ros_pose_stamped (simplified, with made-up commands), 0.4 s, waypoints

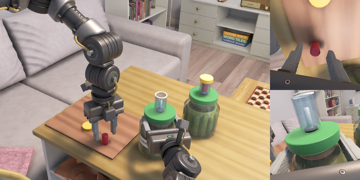R 628 93 870, 42 91 1, 91 -42 0, 83. L 500 200 803, 0 0 -100, 100 -8 0, 48. Camera 132 -455 1429, 50 68 -53, 81 -58 2
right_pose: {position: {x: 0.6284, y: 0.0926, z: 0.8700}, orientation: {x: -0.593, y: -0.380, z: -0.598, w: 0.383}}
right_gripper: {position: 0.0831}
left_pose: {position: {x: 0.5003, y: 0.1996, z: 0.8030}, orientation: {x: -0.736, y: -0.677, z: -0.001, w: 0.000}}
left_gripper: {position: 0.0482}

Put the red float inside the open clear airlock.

right_pose: {position: {x: 0.6296, y: 0.0924, z: 0.8678}, orientation: {x: -0.594, y: -0.381, z: -0.597, w: 0.382}}
right_gripper: {position: 0.0733}
left_pose: {position: {x: 0.5019, y: 0.2002, z: 0.8022}, orientation: {x: -0.736, y: -0.677, z: -0.001, w: 0.000}}
left_gripper: {position: 0.0162}
